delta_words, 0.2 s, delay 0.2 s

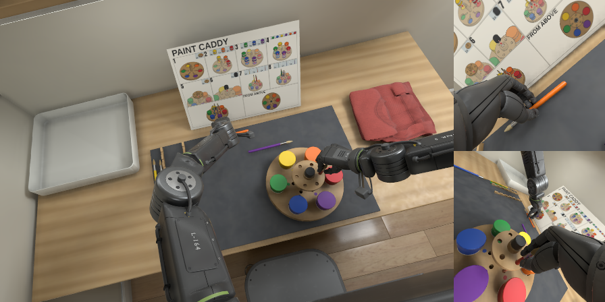R 206 757 261, -9 100 0, -79 -7 60, 1, tips 13 28 105, 21 45 106, 5 40 104, -8 35 51, -18 34 46. L -78 873 445, 1 100 0, 22 -1 -98, 8, tips 12 -28 105, 20 -48 106, 5 -49 105, -8 -33 55, -18 -33 50. Base. Camera 894, -8 91 40, 100 9 0

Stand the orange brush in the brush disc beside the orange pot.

R right 0 open 30t500487499i500518499m500522500r500500502l500500501 L down 1 close 8t501492498i499505499m500504499r500500499l501500499 B500500500
